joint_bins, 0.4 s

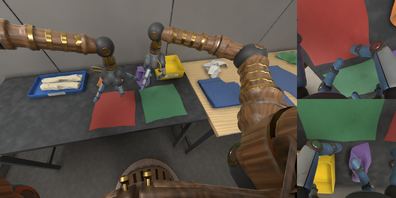R joints 41 86 -86 105 86 -95 15, 669 -149 116, 1 -1 -100, 65 76 0, 38, tips 0 -29 178, 145 0 158, 0 28 178, -145 0 158. L joints 36 109 -103 117 -79 69 101, 584 88 113, 1 0 -100, 91 41 0, 31, tips 0 26 177, 140 0 163, 0 -24 176, -143 0 160. Torso joints 268. Base. Head -10 54. Camera 110 -13 652, 58 -10 -81, -17 -99 0

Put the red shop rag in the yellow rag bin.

117 123 124 149 124 129 211 53 128 128 128 128 128 128 128 128 128 128 128 128 153 127 125 142 121 125 94 52 128 128 128 128 128 128 128 127 129 127 128 129 131 128 128 128 128 128
